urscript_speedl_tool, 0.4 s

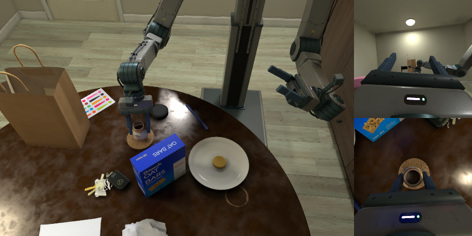R -157 779 578, 4 91 -42, -100 0 -10, 51. L 268 545 574, -86 -50 9, 1 16 99, 90. Camera 820, -2 78 63, 100 3 0

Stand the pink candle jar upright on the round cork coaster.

speedl(in_tool([0.001, 0.000, 0.003, 0.00, 0.00, 0.00]), a=5) # right
rq_move(148) # right
speedl(in_tool([0.000, -0.002, -0.003, 0.00, 0.00, 0.00]), a=5) # left
rq_move(45) # left
